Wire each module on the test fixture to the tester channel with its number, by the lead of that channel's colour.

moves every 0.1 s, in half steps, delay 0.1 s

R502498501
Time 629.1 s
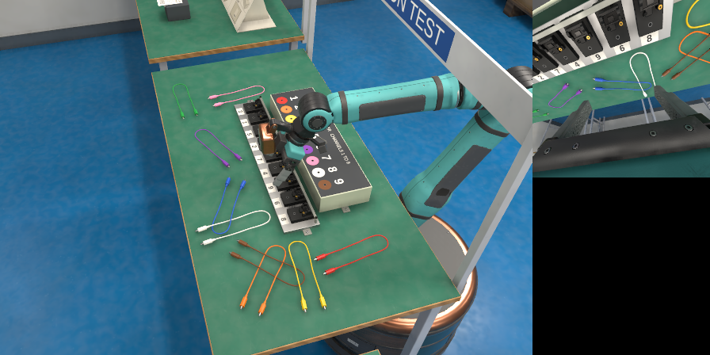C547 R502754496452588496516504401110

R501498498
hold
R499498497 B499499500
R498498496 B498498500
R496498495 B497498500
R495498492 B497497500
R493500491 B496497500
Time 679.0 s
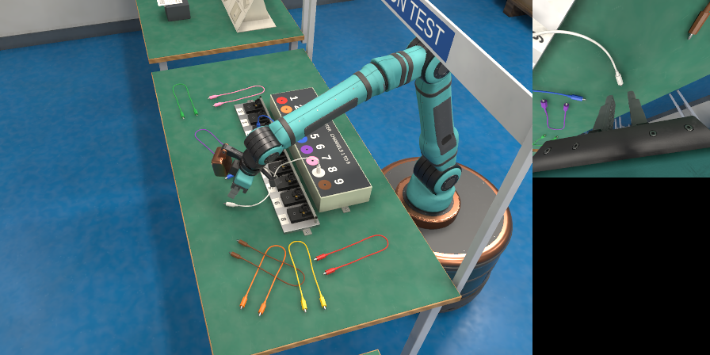C547 R472775492459591509480501402023

hold
hold
R501498505
hold
hold
R501496503
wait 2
R501500503500500504500
R501504503501500510500
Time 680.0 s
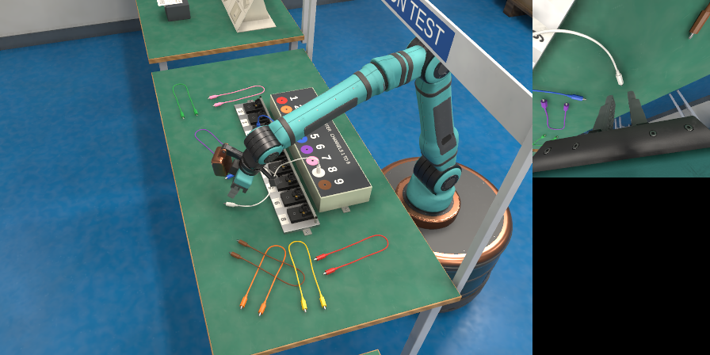C547 R472775492459591509480501402023

R498514503502500520500
R495524504504500528500
R494538503506498534500
R494548503506498536500
R496552502505498531500
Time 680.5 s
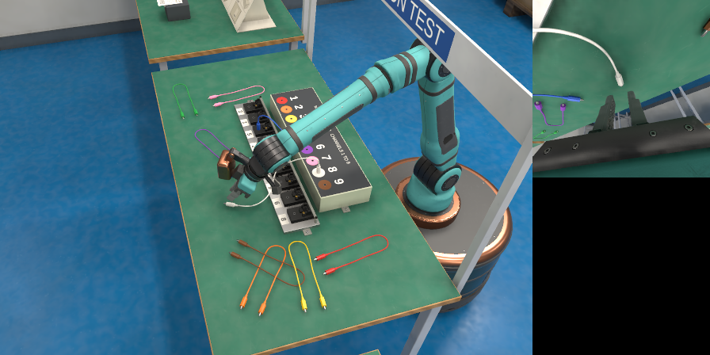C547 R471780493445583511480500402023

R499550502505498524500
R502540501
R502528501500500507500
R502514501
hold
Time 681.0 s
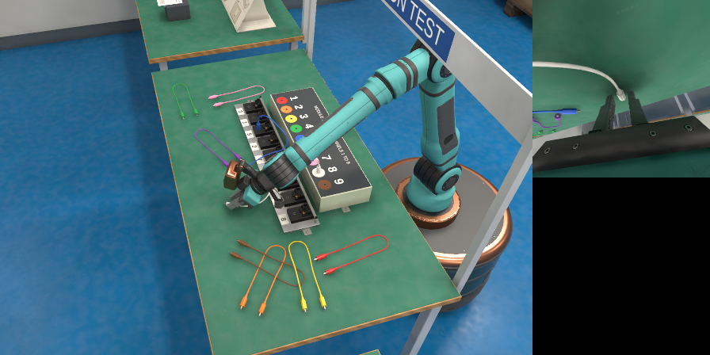C547 R470789493435575513481500402023

hold
hold
R501498503500500500476
hold
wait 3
R502496501
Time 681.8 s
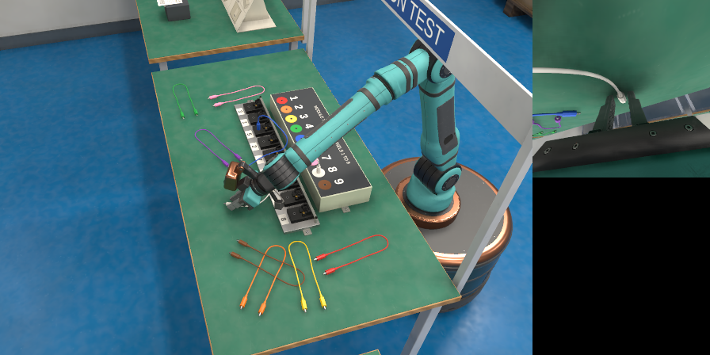C547 R470790493435575513481500402014

hold
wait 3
R502482501
R504464498
R513434487499500495500
R524408472498500485500
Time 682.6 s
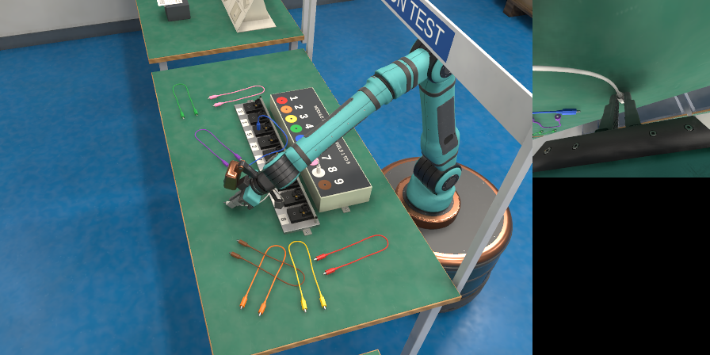C547 R470788493435575513481500402011

R542394448496498472500
R560394426494498459500
R580404408492498447500
R592414399490498438500
R601426400490498431500
